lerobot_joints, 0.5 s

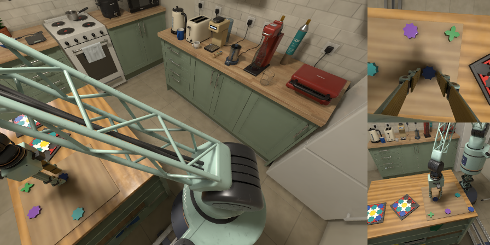R joints -39 51 104 0 25 -47, 630 491 55, 0 0 -100, 100 -7 0, 60. Torso joints 262. Base. Camera 33 160 821, 43 -40 -81, -68 -73 0
{"j1.pos": -39.2, "j2.pos": 51.3, "j3.pos": 103.7, "j4.pos": 0.3, "j5.pos": 24.8, "j6.pos": -47.1, "grip.pos": 34, "t1.pos": 261.6, "forward.pos": 0.0, "left.pos": 0.0, "turn_left.pos": 0.0}

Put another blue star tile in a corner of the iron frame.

{"j1.pos": -39.2, "j2.pos": 52.3, "j3.pos": 103.5, "j4.pos": 0.5, "j5.pos": 24.1, "j6.pos": -47.3, "grip.pos": 34, "t1.pos": 261.6, "forward.pos": 0.0, "left.pos": 0.1, "turn_left.pos": 0.0}
